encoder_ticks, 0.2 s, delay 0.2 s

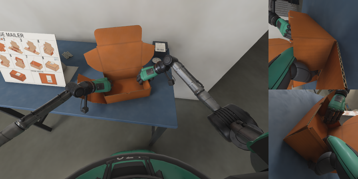R joints 36 25 -32 77 69 -71 -86, 540 -115 21, 31 4 -95, -13 99 0, 17, tips 15 34 123, 21 66 125, 4 65 125, -13 65 121, -28 63 109. L joints 27 46 -48 101 56 -31 -66, 520 122 23, 67 3 -74, -5 100 0, 0, tips 16 -42 123, 22 -54 125, 5 -52 125, -13 -51 121, -27 -50 109. Torso joints 303. Base. Head -5 50. Camera 104 -8 550, 59 -6 -81, -9 -100 1
2456,2328,1689,2920,2832,1242,1065,17,15,34,123,21,66,125,4,65,125,-13,65,121,-28,63,109,2359,2569,1498,3193,2681,1701,1296,0,16,-42,123,22,-54,125,5,-52,125,-13,-51,121,-27,-50,109,303,0,0,2048,1991,2618

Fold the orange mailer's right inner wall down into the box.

2458,2328,1688,2917,2833,1241,1064,0,20,69,106,20,46,118,4,55,122,-12,61,120,-27,61,109,2339,2570,1494,3183,2665,1744,1278,0,20,-75,104,19,-35,116,4,-44,121,-12,-48,120,-27,-50,109,303,0,0,2048,1992,2618
